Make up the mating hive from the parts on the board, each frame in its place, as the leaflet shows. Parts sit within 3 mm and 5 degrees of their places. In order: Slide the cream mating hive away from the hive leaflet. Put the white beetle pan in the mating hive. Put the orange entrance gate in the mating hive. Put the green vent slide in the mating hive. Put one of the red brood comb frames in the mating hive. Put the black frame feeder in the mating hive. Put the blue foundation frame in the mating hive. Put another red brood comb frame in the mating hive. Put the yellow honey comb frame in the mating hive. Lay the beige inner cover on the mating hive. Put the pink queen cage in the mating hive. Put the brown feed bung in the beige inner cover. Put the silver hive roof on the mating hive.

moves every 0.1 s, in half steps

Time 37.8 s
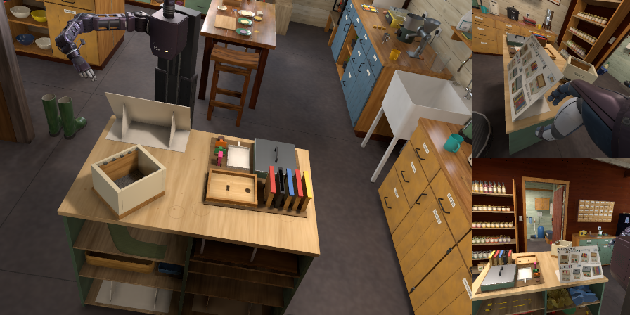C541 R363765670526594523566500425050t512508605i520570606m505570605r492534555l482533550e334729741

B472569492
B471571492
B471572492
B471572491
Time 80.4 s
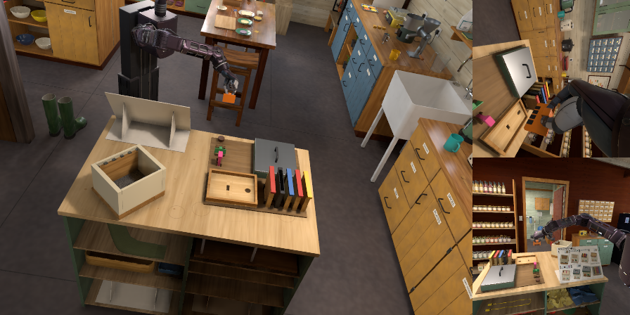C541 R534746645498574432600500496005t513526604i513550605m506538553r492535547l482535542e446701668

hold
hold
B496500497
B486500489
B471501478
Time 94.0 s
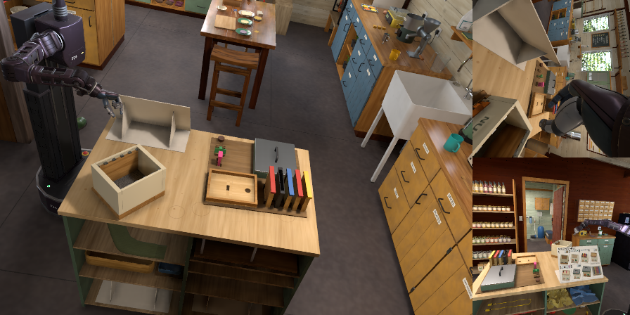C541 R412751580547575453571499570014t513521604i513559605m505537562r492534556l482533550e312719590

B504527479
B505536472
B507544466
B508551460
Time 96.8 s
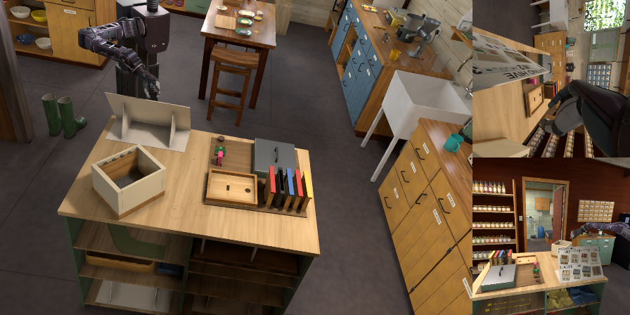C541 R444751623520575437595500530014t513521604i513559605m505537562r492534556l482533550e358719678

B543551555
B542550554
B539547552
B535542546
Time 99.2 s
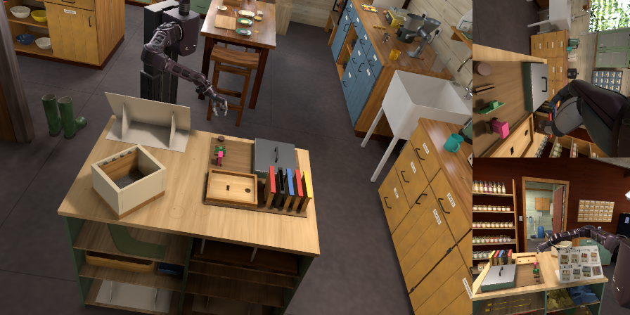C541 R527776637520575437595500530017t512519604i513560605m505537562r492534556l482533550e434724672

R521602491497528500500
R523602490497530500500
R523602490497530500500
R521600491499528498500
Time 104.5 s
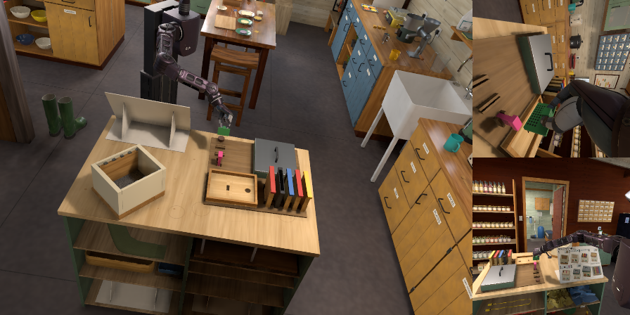C541 R534784630498573432600500496006t513526604i513550605m505538552r492535548l482535543e449732672

R501392504e486446501
R500398503
R500412503
R501432502
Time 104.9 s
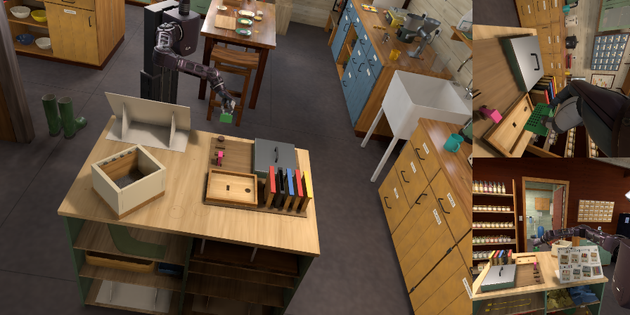C541 R534764630498573432600500497006t513526604i513550605m505538552r492535548l482535543e447723672

R501458502
R501480502
hold
R500498503
hold
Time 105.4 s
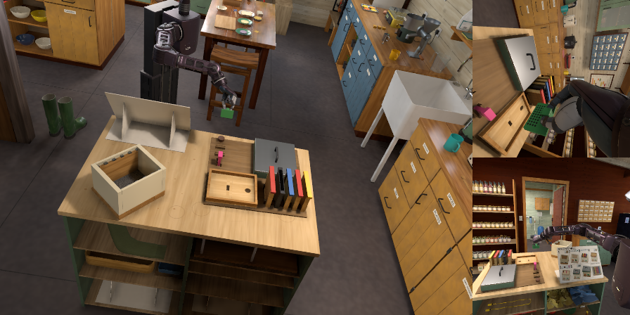C541 R534759630498573432600500496006t513526604i513550605m505538552r492535548l482535543e447721672

B499500499
B495496494
B485490485
B474482473
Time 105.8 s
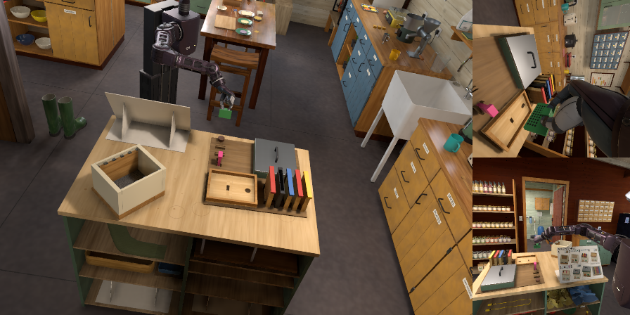C541 R529759628496573432600501495006t513526604i513550605m505538552r492535548l482535543e441721672

B463476462
B455471453
B448468447
B444466442
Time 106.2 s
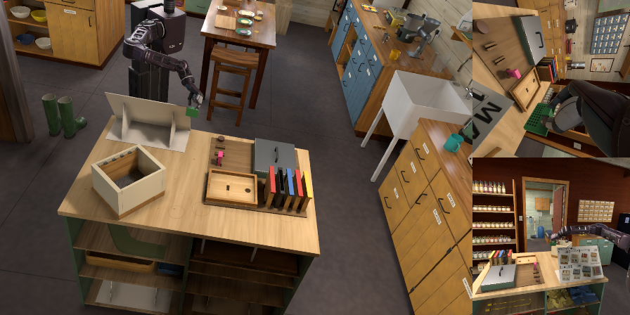C541 R486759621488573433598500482006t513526604i513550605m505538552r492535548l482535543e405721676

B443465440
B444465442
B448468446
B454472453
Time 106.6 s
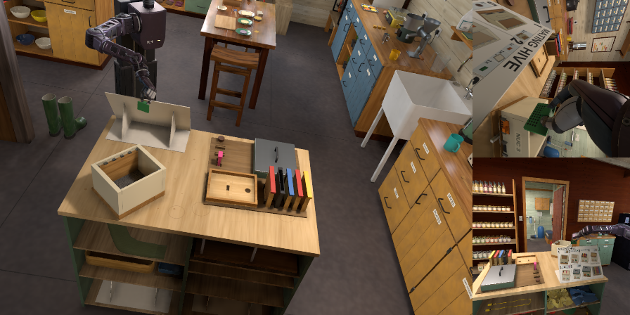C541 R429759619477573436594500466006t513526604i513550605m505538552r492535548l482535543e360721687

B462476460
B472481471
B483488482
hold
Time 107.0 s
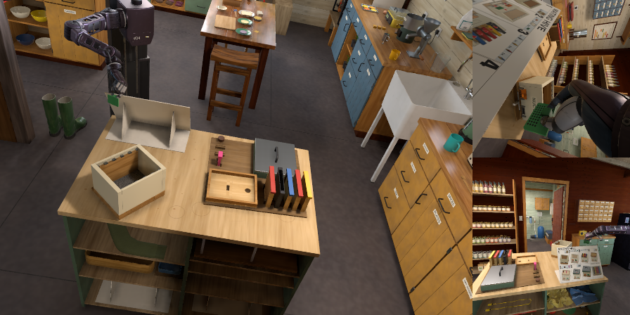C541 R399758623472573438591499458006t513526604i513550605m505538552r492535548l482535543e336721696

B499497500
B501493504
B501486507
B501480510
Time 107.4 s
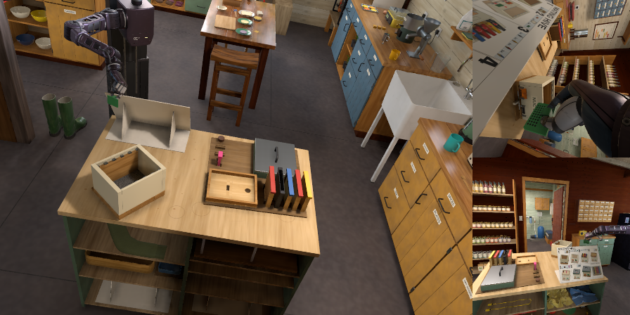C541 R400758622471573438591500458006t513526604i513550605m505538552r492535548l482535543e334721694

B501475512
B501471515
B502467517
B502462520
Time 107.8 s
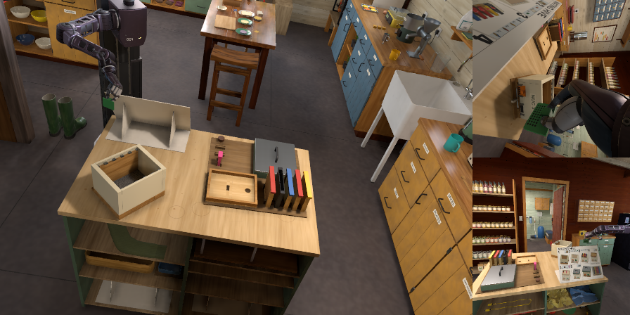C541 R397759615474573437593500462006t513526604i513550605m505538552r492535548l482535543e329721685

B503458521
B503453523
B503450525
B503446527
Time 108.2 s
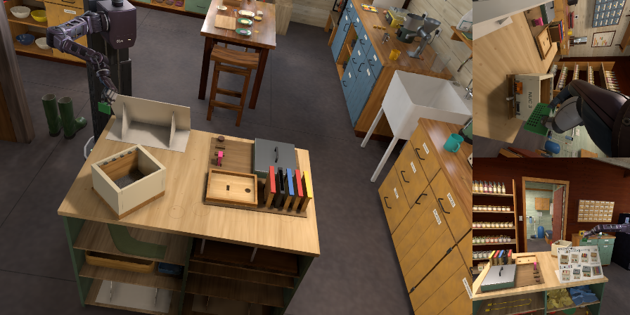C541 R394759605478573435595500468006t513526604i513550605m505538552r492535548l482535543e322721670

B504444529
B504440530
B504438531
B504436532
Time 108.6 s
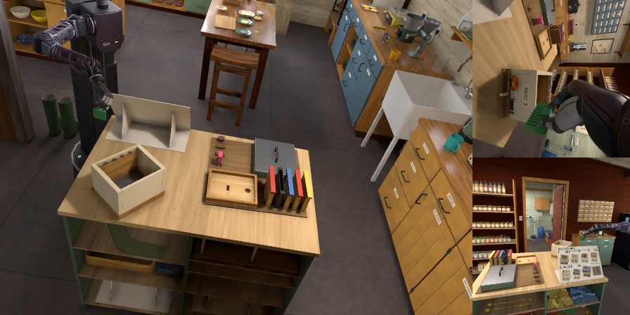C541 R392759592484573434597500477006t513526604i513550605m505538552r492535548l482535543e315721651

B504437532
B504435533
B505434533
B505434533
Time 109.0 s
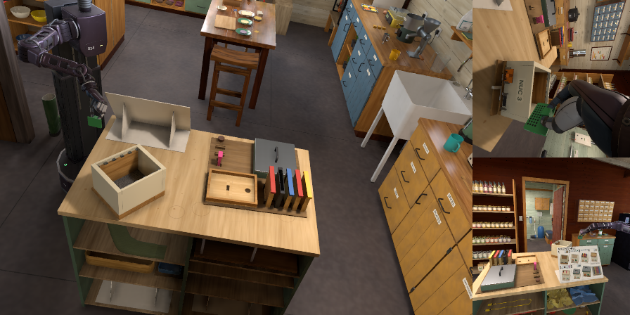C541 R390758577490573432599500486006t513526604i513550605m505538552r492535548l482535543e308721628

B504435532
B504435533
B504436533
B504439531
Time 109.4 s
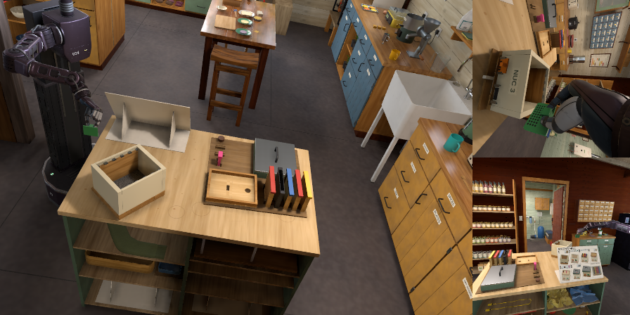C541 R390759562497573432600500495006t513526604i513550605m505538552r492535548l482535543e304721606

B504442529
B504443528
B504447527
B503449526
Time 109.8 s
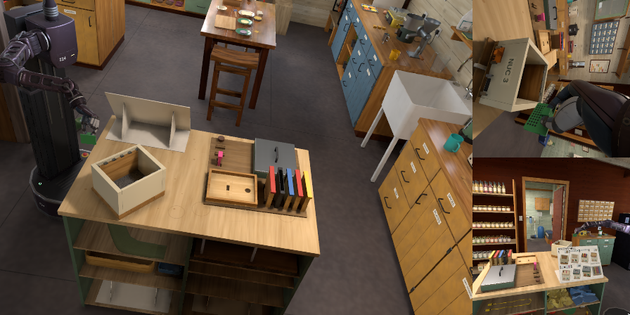C541 R392759549502573432600500503006t513526604i513550605m505538552r492535548l482535543e302721585

B503453524
B502457522
B502461519
B502466517
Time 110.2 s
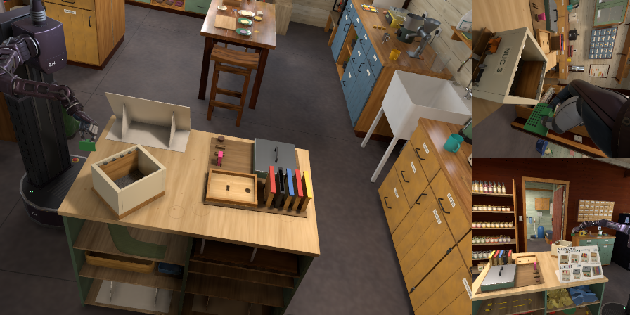C541 R393759539507573432600500510006t513526604i513550605m505538552r492535548l482535543e301721570

B502471514
B501476512
B501481510
B500486507
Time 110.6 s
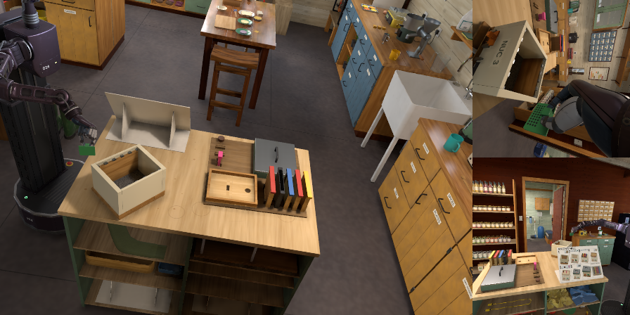C541 R395759533509573433599500513006t513526604i513550605m505538552r492535548l482535543e302721560

B500491504
hold
hold
hold
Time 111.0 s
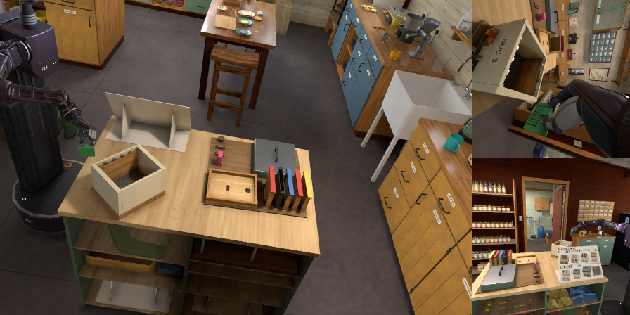C541 R395759532510573433599500514006t513526604i513550605m505538552r492535548l482535543e301721558

R491512515500494500500
R480530526501486502500t501509497i501493498r499501499
R467548539501476502500
R461560551501470502500
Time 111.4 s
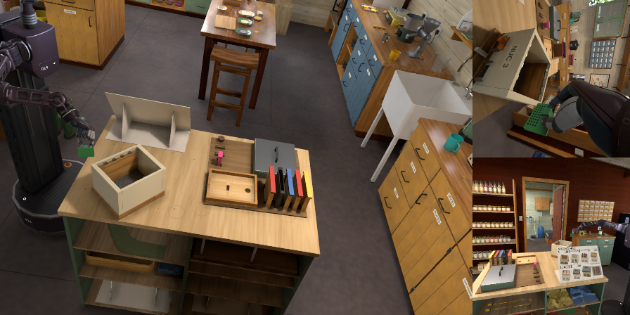C541 R392764536515574434597501523005t513526604i513551606m505538552r491536547l482535543e297723557

R467568556501466502500
R479574554502464503500
R501574547502464503500
R519574541502464503500
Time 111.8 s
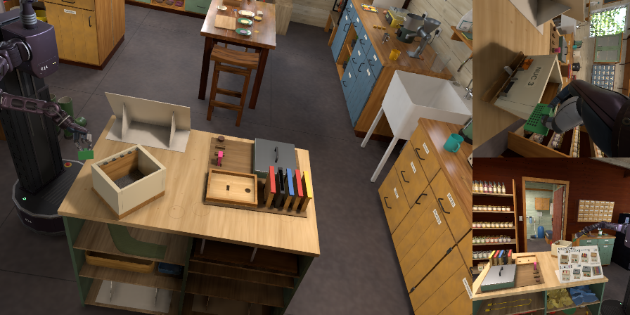C541 R388779547529574440589502546005t513527604i513551606m505538552r491536547l482535543e291729556

R540574535502464503500
R555574531502464503500
R554574524502470503500
R544572517501476502500
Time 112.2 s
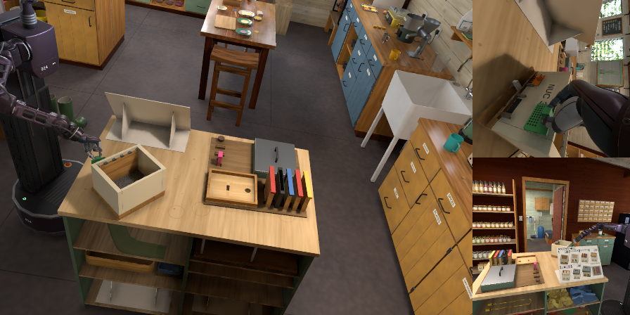C541 R398794553541576450575503566005t513527604i513551606m505538552r491536547l482535543e303731558

R524560512500486500500
R509546508
R499526506
hold
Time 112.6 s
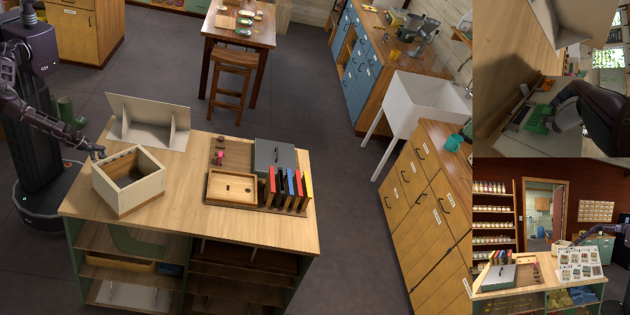C541 R401804554544577453571503570005t513527604i513551606m505538552r491536547l482535543e309736560

hold
hold
hold
R502500499499498496500
R505502496497496492500
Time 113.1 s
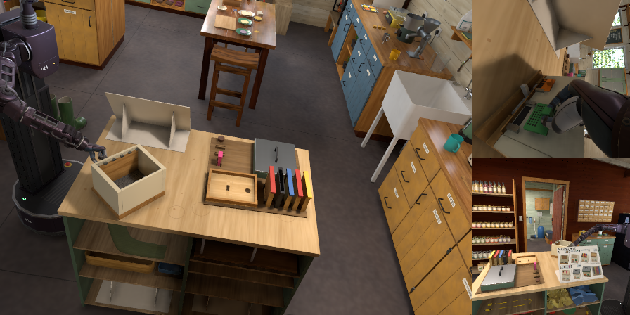C541 R401804554545576453571502571005t513527604i513551606m505538552r491536547l482535543e309737560

R505506494495498491500
R504508495497498492500
R502506499
R498502501499500498500
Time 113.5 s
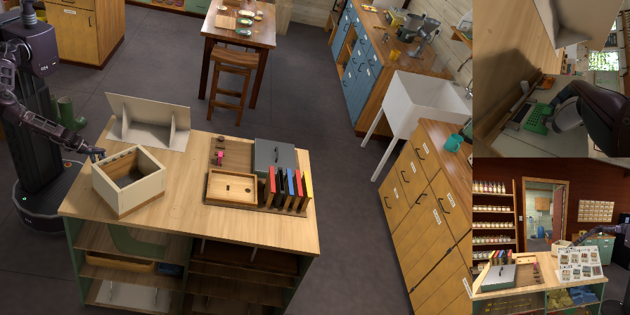C541 R402806552549573452570500572005t513527604i513551606m505538552r491536547l482535543e307742561

hold
Rt500508498i501491497
hold
hold
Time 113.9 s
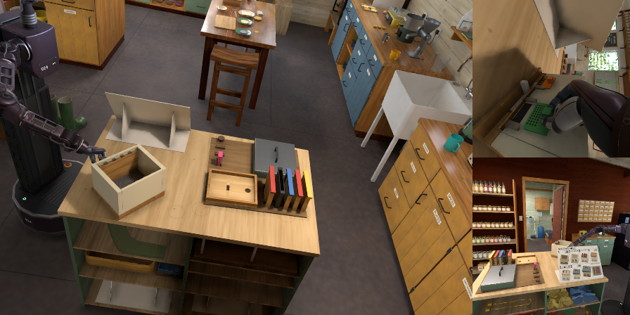C541 R402806552549573452570500572005t513526604i513550606m505538552r491536547l482535543e308741561

R498500504499500498500
R497500502500500497500
R497502502500500497500
R497504502
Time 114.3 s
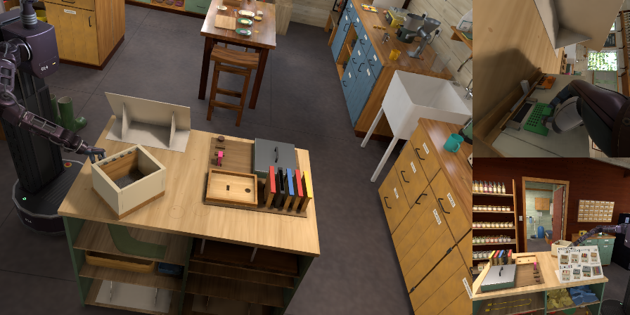C541 R402806552550572452570499572006t512526604i513550605m505538552r491536547l482535543e307742560

R498508504
R501510504
R501510504
hold
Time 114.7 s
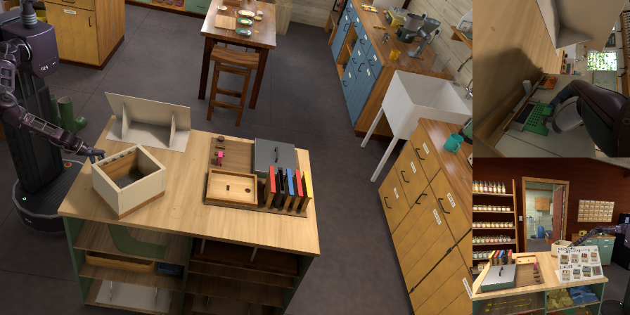C541 R402808552550572452570499572006t512526604i513550605m505538552r491536547l482535543e307744561

R498502504
hold
hold
hold
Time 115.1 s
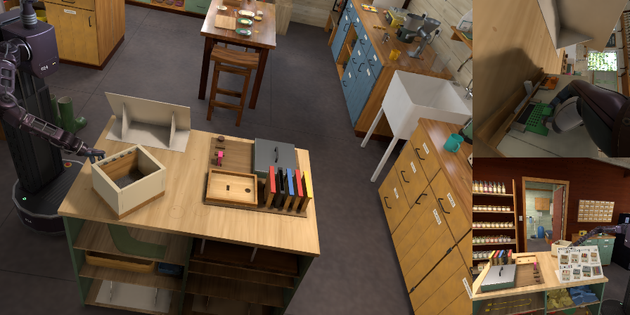C541 R402809552550572452570499572006t512526604i513550605m505538552r491536547l482535543e307745561

R500510503502500503500
R501520502505500506500
R501526502505500506500
R501520502502500506500
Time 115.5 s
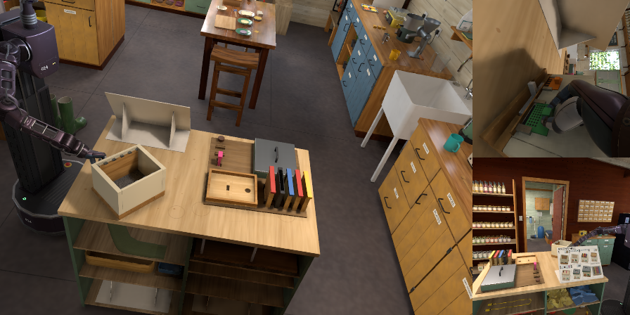C541 R402812552548575454570500572006t512526604i513550605m505538552r491536547l482535543e308749562

R500512503
hold
hold
hold
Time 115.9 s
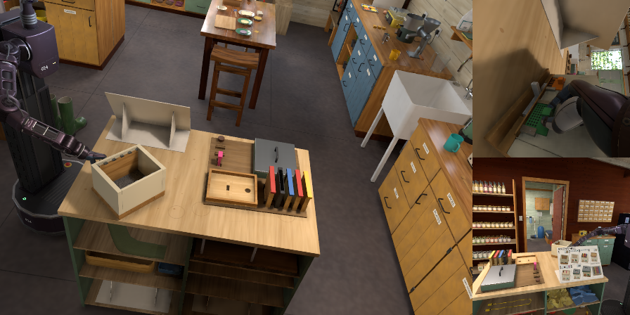C541 R402814552547576454570501572006t512526604i513550605m505538552r491536547l482535543e308750563

Rt501504499i501496499
Rt500501500i500500501
Rt500498500i500502500
Rt500496500i500504500
Rt500494500i500507499m500500502r500500501l500500501
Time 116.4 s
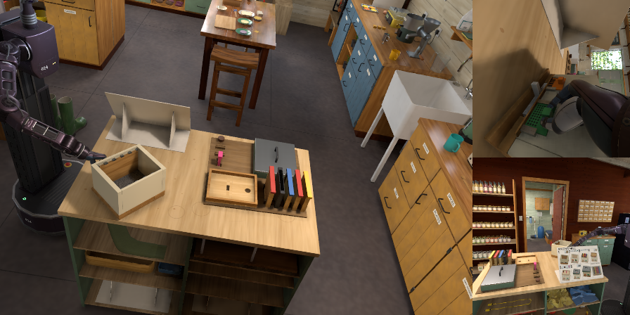C541 R402814552547576454570501572009t512524604i513552606m505538552r491536547l482535543e308750563

Rm500498504r501497503l500499504
R498498504t500499500m500497505r500499504
Rm500499506r500499503l500499502
R493486508t500501500m500500505r500500505l501498503
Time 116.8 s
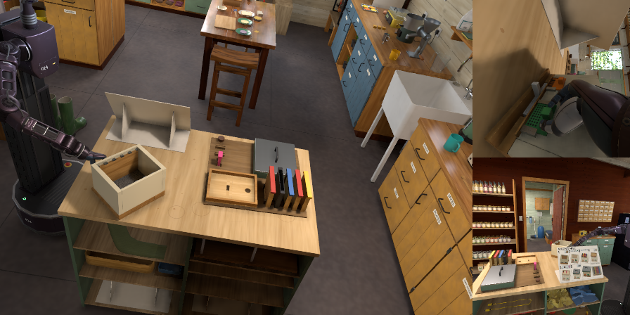C541 R402814552547576454570501572014t512520604i513558605m505536558r492535551l482534546e308750563

R487466515m500501504l501499503
R482438522m500500502r500500504l501499502e488418481
R478410524m500500502l500500501e480414480
R480392523r500500501l500500501
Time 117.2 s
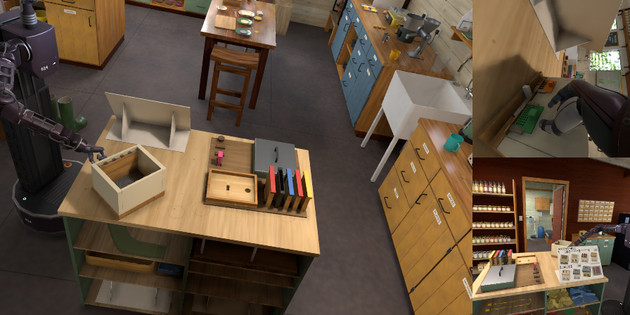C541 R399803555547575454570500572014t512521604i513559605m505536562r492534555l482532549e306737559

R480382523
R483382521
R485384519500500500500
R486400518
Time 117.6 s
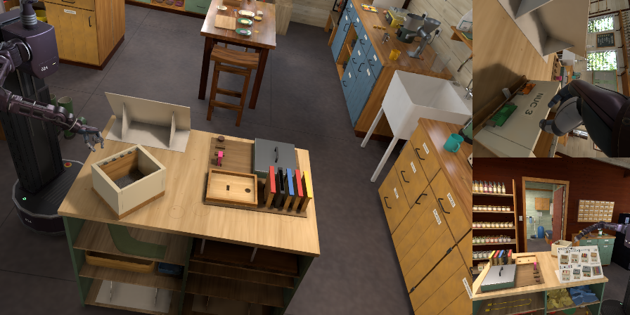C541 R396780559547575454570500572014t512521604i513559605m505536562r492534555l482532550e297727557

R488422514
R493450511
R496476505
hold
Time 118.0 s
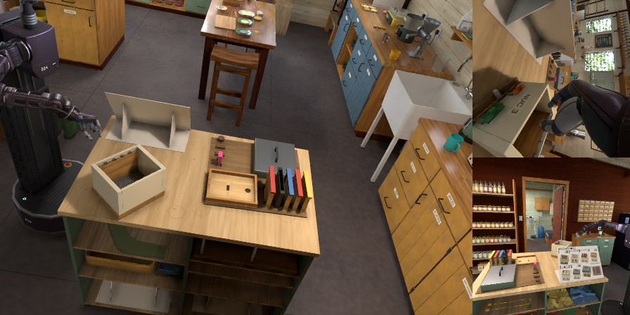C541 R394769560547575454570500572014t512521604i513559605m505536562r492534555l482532550e294723557

hold
hold
B500499501
B499497503
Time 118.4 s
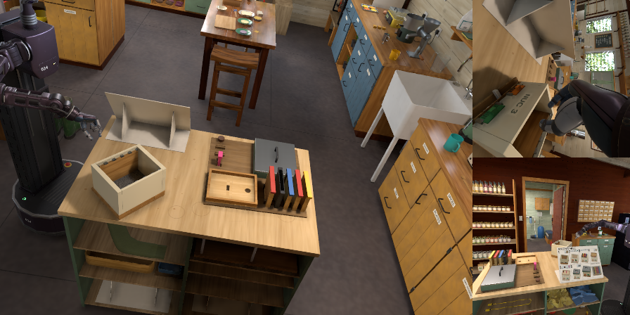C541 R394769560547575454570500572014t512521604i513559605m505536562r492534555l482532550e294723557

B498494505
B497491508
B497488511
B496485514
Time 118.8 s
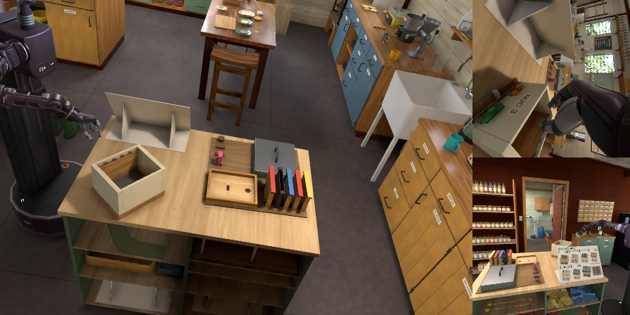C541 R394769560548575455568500574014t512521604i513559605m505536562r492534555l482532550e294724554

B495481516
B494479519
B493476522
B492472525
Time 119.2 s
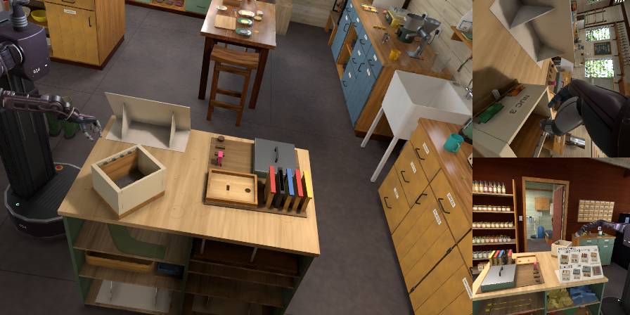C541 R395769559550576458564500577014t512521604i513559605m505536562r492534555l482532550e295724548

B491469528
B491467531
B491465532
B490461535
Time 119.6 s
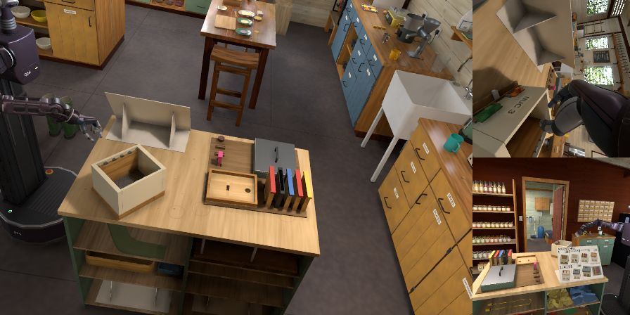C541 R396769558554575463556500583014t512521604i513559605m505536562r492534555l482532550e297724539

B489458537
B488456540
B488454542
B487451544
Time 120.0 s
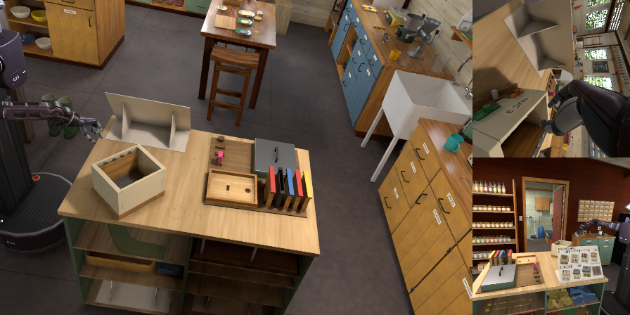C541 R397769557558575469546500589014t512521604i513559605m505536562r492534555l482532550e301724527

B487449546
B486447548
B486445550
B485442552
